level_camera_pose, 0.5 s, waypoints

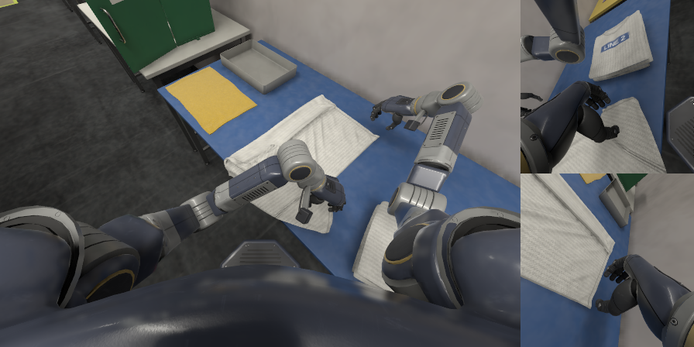R 477 510 498, 19 96 18, -60 -3 80, 49, tips 14 14 124, 21 79 125, 4 79 125, -13 80 121, -27 81 110. L 181 510 159, -1 100 0, -99 -1 14, 50, tips 15 -14 124, 21 -79 125, 4 -79 125, -13 -80 122, -28 -81 110. Base. Head 0 62. Camera 641, 0 88 47, 100 0 0
R619628374519596518440497580049t500500500i500500500m500500500r500500500l500500500 L545628290499600500401499514050t500500500i500500500m500500500r500500500l500500500 B500500500 E500500

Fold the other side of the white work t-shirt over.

R625630378520596519440497580050m500499500 L553630286500600500402500521050 E500499
